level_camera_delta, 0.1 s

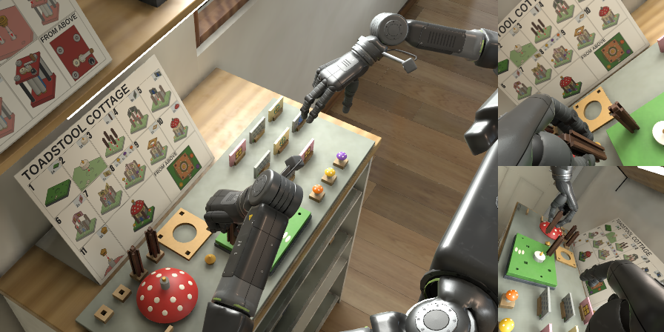R 172 978 999, -26 95 -17, -80 -31 -51, 96, tips 15 -12 123, 24 105 124, 6 106 125, -10 40 66, -21 39 60. L -39 1022 717, -1 100 0, 84 1 -54, 11, tips 15 -32 125, 24 -58 126, 6 -58 125, -10 -43 56, -22 -42 51. Base. Camera 2014, 0 76 65, 100 0 0

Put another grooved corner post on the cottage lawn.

R500500500t500500500m499500500r500500500l500500500 L551515519500500500489t503488497i498508497m500503499r500501500l501500500 B500500500
